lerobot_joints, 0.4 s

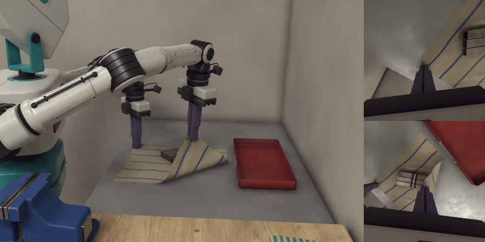R joints 118 -1 -114 52 -47 88 19, 529 15 110, -6 10 -99, 46 -88 -12, 2. L joints 96 55 -86 125 -82 96 97, 363 211 13, 0 0 -100, 46 -89 0, 2. Torso joints 253. Base. Camera 334 -1080 505, 14 94 -30, 99 -15 0
{"right_j1.pos": 117.9, "right_j2.pos": -0.7, "right_j3.pos": -113.9, "right_j4.pos": 52.2, "right_j5.pos": -47.2, "right_j6.pos": 87.9, "right_j7.pos": 19.4, "right_grip.pos": 1, "left_j1.pos": 96.1, "left_j2.pos": 55.4, "left_j3.pos": -85.7, "left_j4.pos": 124.6, "left_j5.pos": -81.8, "left_j6.pos": 95.6, "left_j7.pos": 96.9, "left_grip.pos": 1, "t1.pos": 252.9, "forward.pos": 0.0, "left.pos": 0.0, "turn_left.pos": 0.0}

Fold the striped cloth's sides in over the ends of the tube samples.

{"right_j1.pos": 114.3, "right_j2.pos": -3.0, "right_j3.pos": -114.0, "right_j4.pos": 57.7, "right_j5.pos": -43.8, "right_j6.pos": 78.1, "right_j7.pos": 24.4, "right_grip.pos": 0, "left_j1.pos": 95.9, "left_j2.pos": 55.3, "left_j3.pos": -86.0, "left_j4.pos": 124.7, "left_j5.pos": -82.1, "left_j6.pos": 95.4, "left_j7.pos": 96.9, "left_grip.pos": 0, "t1.pos": 252.4, "forward.pos": -0.2, "left.pos": 0.0, "turn_left.pos": 0.0}
